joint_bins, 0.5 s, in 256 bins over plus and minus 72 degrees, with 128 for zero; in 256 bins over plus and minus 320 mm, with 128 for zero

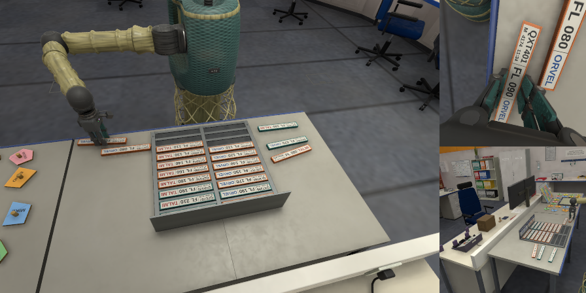R joints 99 101 81 125 -91 -91 -57, 457 -577 26, -1 0 -100, 99 -15 -1, 29. Torso joints 538. Base. Camera 1237 -272 817, -61 20 -77, 25 97 5

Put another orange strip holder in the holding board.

132 126 133 129 133 121 131 45 128 128 128 128
